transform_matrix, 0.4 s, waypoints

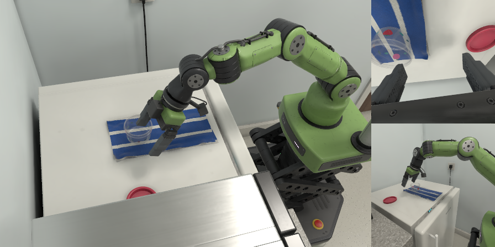R 630 87 96, 49 7 -87, -13 99 0, 94. Camera 744 668 882, -22 -59 -78, -96 26 7
matrix: -0.862 -0.126 0.492 0.630 -0.107 0.992 0.066 0.087 -0.496 0.004 -0.868 0.096; gripper: 0.094

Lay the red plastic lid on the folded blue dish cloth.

matrix: -0.650 -0.316 0.691 0.648 -0.213 0.949 0.233 0.211 -0.730 0.004 -0.684 0.060
